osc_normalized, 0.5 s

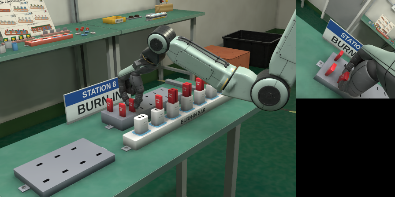R 649 -6 74, 0 0 -100, 95 -32 0, 8, tips 19 36 148, 21 74 150, 8 53 86, -14 49 76. Camera 119 976 540, 40 -84 -38, -91 -42 -3

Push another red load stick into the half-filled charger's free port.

[-0.064, 0.060, 0.426, 0.000, -0.006, -0.014, 1.00, 0.000, 0.000, 0.000, 0.000, 0.000, 0.000, 0.001, 0.002, -0.045, 0.000, 0.007, -0.033]
